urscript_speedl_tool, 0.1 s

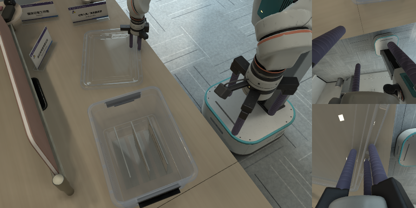R -108 934 990, -11 99 0, 41 4 91, 37. L 219 557 354, 0 100 0, -48 0 88, 116. Camera 949, -1 83 56, 100 1 0

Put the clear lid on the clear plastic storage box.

speedl(in_tool([0.010, -0.003, -0.082, 0.00, 0.00, 0.00]), a=5) # right
rq_move(195) # right
speedl(in_tool([0.000, 0.000, 0.000, 0.00, 0.00, 0.00]), a=5) # left
rq_move(0) # left
